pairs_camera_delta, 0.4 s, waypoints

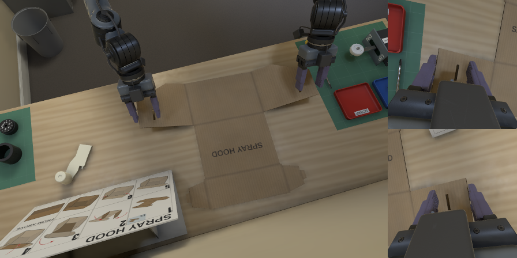R -142 -43 792, 17 76 63, -98 21 1, 58. L 362 -142 823, 6 78 62, -98 17 -13, 58. Base. Camera 819, -1 -33 -94

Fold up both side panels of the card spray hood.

R: position x=+45 y=-28 z=-52 rotation rx=+0.1 ry=+0.6 rz=-0.6 grip=-1 | L: position x=-46 y=-11 z=-58 rotation rx=-0.2 ry=-0.7 rz=+0.7 grip=-1
